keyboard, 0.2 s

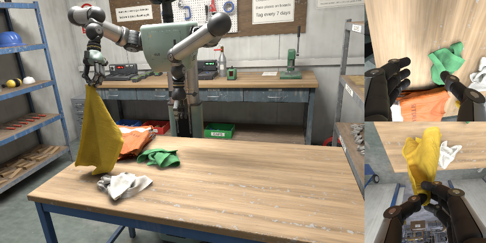R -410 222 1213, -9 91 -40, 96 -3 -28, 2, tips 0 -5 143, 23 2 144, 0 14 148, -23 3 144. L -51 456 1385, -6 98 -17, -29 -18 -94, 56, tips 0 38 145, 23 -35 147, 0 -36 147, -23 -36 147. Base. Camera 1449, -3 33 94, 100 8 0

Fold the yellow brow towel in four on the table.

R> d18 r24 w3 k2 q1 x2 index 0 -1 -1
